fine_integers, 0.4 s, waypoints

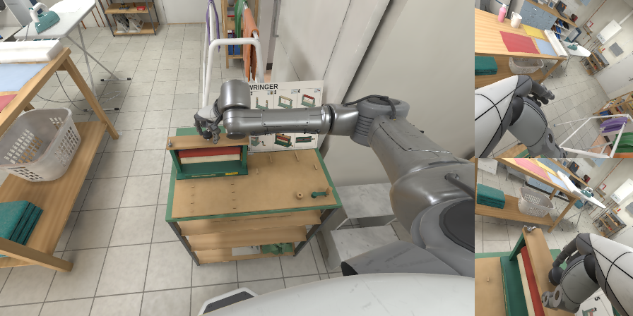R 647 -77 220, 1 0 -100, 83 55 1, 29, tips 14 23 134, 17 89 136, 7 48 80, -11 43 71. L 590 240 644, 61 -69 -39, -58 -72 37, 104, tips 9 10 133, 25 -112 135, 6 -113 135, -11 -113 131. Base. Head -17 52. Camera 128 -19 754, 59 -18 -79, -29 -96 0
64722,-7668,22011,14858,27619,56,2854,1412,2349,13407,1716,8895,13567,704,4751,7970,-1064,4321,7084,59025,24048,64362,21332,-4708,11669,10370,877,989,13310,2492,-11247,13485,648,-11254,13532,-1139,-11327,13128,0,0,0,-2991,9021

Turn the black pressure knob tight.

68572,-8574,21826,14959,27591,-69,2430,1388,2102,13404,1631,7485,13472,702,4715,7955,-1067,4386,7043,59056,23798,64382,21349,-4721,11681,10370,877,987,13310,2493,-11248,13484,648,-11251,13532,-1139,-11327,13128,2,-4,-16,-2987,9015
